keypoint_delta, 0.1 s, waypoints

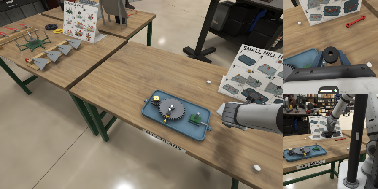R 399 531 329, 48 76 43, 67 -1 -74, 51. Base. Head 65 49. Camera 669, 0 75 66, 100 0 0

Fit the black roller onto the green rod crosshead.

R415506512518494494502493508 B500500499 E497499
